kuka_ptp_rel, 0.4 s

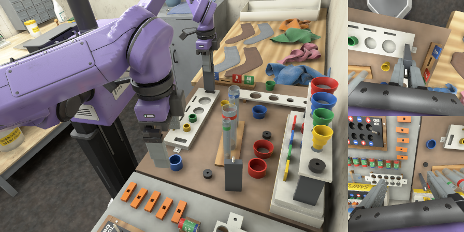R joints 163 63 38 114 -19 -118 71, 412 -314 257, 0 0 -100, -13 99 0, 94. L joints 152 51 38 131 -37 -84 74, 375 202 140, 0 0 -100, 14 99 0, 15. Torso joints 718. Base. Camera 579 -599 583, -35 70 -63, 93 32 -16

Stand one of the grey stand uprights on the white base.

R: PTP_REL {A1 -0.06, A2 -0.02, A3 0.01, A4 -0.06, A5 -0.03, A6 0.02, A7 -0.05}
L: PTP_REL {A1 -0.57, A2 0.07, A3 0.19, A4 0.11, A5 -0.79, A6 0.19, A7 0.34}
L: GRIP(8.8)
